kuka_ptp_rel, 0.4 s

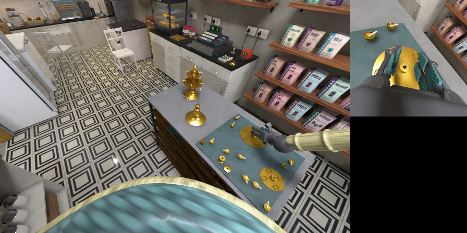R joints 114 36 17 110 -17 34 143, 807 -276 937, 75 24 -61, 30 -95 0, 42. Torso joints 799. Base. Camera 123 29 1646, 62 26 -74, 39 -92 0

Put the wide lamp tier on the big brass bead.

PTP_REL {A1 -2.54, A2 0.15, A3 1.06, A4 -1.30, A5 -0.86, A6 0.63, A7 -0.03}
